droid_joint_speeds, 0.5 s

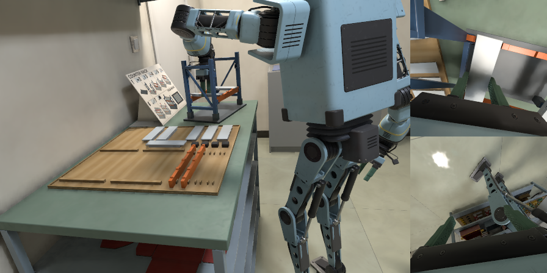R joints -17 8 28 53 64 -60 61, 28 -335 513, 17 52 -83, -77 60 22, 110. L joints 113 33 -126 86 -77 71 78, 498 261 976, -7 12 -99, 52 -84 -14, 43. Torso joints 513. Base. Camera -728 867 1271, 85 -40 -36, -46 -88 -10

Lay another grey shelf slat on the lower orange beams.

[0.00, 0.00, 0.00, 0.00, 0.00, 0.00, 0.00, 0.00, -0.01, 0.00, 0.00, 0.00, 0.00, -0.01, 0.00, 0.47, 0.000, 0.000, 0.000, 0.000]
